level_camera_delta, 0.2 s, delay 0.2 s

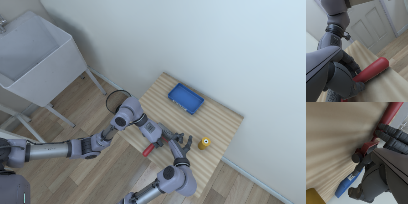R 100 752 197, 59 25 77, -80 34 50, 16, tips 15 24 125, 22 66 126, 5 43 74, -11 40 66, -27 38 59. L -46 782 176, 16 98 -15, -70 22 68, 16, tips 15 -31 124, 22 -63 126, 5 -62 125, -12 -43 56, -28 -40 51. Base. Camera 802, -6 89 45, 100 7 0

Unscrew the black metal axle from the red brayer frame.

R470498480498503508502t500500500i500504500m500500500r500500500l500500500 L497511499500500501485t505461481i498522491m500518491r500501501l500500500 B500500500
